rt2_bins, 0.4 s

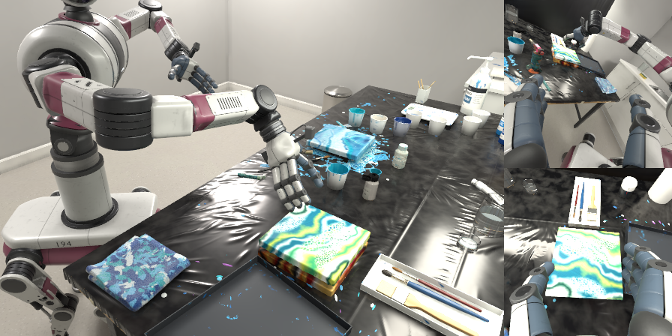R 698 -450 922, 47 -49 -73, -61 -78 13, 107, tips 0 -63 145, 23 62 147, 0 62 147, -23 62 147. L 427 54 1021, 24 -95 -22, -84 -31 44, 126, tips 0 76 145, 23 -74 147, 0 -74 147, -23 -74 147. Camera 471 -1117 1396, 12 85 -51, 99 -12 3

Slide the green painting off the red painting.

0 175 76 108 130 129 130 47 128 130 128 128 126 128 128 126 128 128 125 128 128 128 128 128 128 128 0 128 128 128 128 128 128 128 128 128 128 128 128
